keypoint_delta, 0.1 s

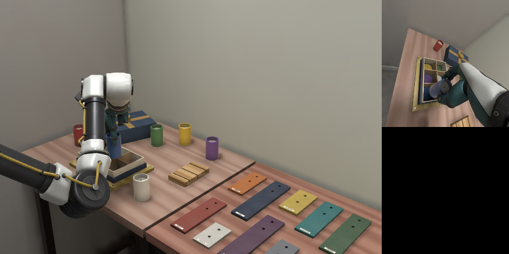R -236 615 1259, 0 100 0, -30 0 95, 38, tips 15 20 124, 23 73 126, 6 73 125, -10 42 56, -22 42 51. Base. Camera 758, 0 42 91, 100 0 0

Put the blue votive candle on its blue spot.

R499518500494500515502500486t501515497i499492498m500492498r500500501l500500500 B500500500
